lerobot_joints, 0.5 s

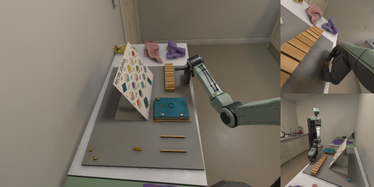R joints 62 33 78 -19 -77 28, 371 -647 14, 0 -3 -100, -3 -100 3, 13, tips 22 33 129, 23 79 131, 8 52 89, -13 48 80. Torso joints 606. Base. Camera 499 372 817, 15 -73 -67, -99 -12 -8
{"j1.pos": 61.8, "j2.pos": 33.1, "j3.pos": 78.2, "j4.pos": -19.0, "j5.pos": -77.1, "j6.pos": 28.5, "grip.pos": 12, "thumb_x.pos": 22.2, "thumb_y.pos": 33.2, "thumb_z.pos": 128.6, "index_x.pos": 23.3, "index_y.pos": 79.4, "index_z.pos": 130.6, "middle_x.pos": 8.2, "middle_y.pos": 52.0, "middle_z.pos": 89.0, "ring_x.pos": -13.3, "ring_y.pos": 48.3, "ring_z.pos": 79.7, "t1.pos": 606.0, "forward.pos": 0.0, "left.pos": 0.0, "turn_left.pos": 0.0}

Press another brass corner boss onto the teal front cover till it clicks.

{"j1.pos": 61.8, "j2.pos": 33.1, "j3.pos": 78.2, "j4.pos": -19.0, "j5.pos": -77.1, "j6.pos": 28.5, "grip.pos": 3, "thumb_x.pos": 22.2, "thumb_y.pos": 38.2, "thumb_z.pos": 128.6, "index_x.pos": 24.6, "index_y.pos": 70.0, "index_z.pos": 130.7, "middle_x.pos": 8.2, "middle_y.pos": 52.0, "middle_z.pos": 89.1, "ring_x.pos": -13.3, "ring_y.pos": 48.4, "ring_z.pos": 79.1, "t1.pos": 606.0, "forward.pos": 0.0, "left.pos": 0.0, "turn_left.pos": 0.0}
